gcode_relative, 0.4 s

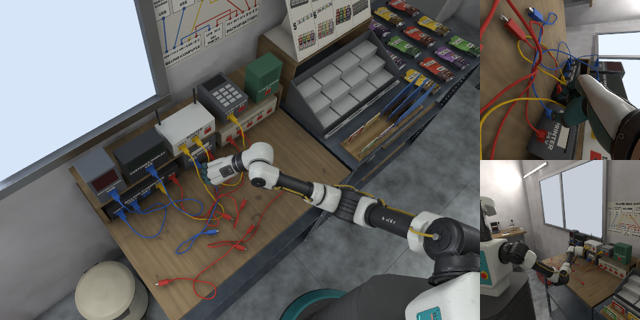R 625 -456 904, 53 -47 -71, 66 75 -1, 16, tips 15 25 124, 15 69 125, 7 43 74, -10 40 66, -22 39 60. Base. Camera 502 108 1967, 2 -51 -86, -99 -12 5

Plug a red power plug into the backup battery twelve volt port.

G91 G1 X25.2 Y-20.8 Z-14.6 A0.2 B0.1 C0.6 S15.8
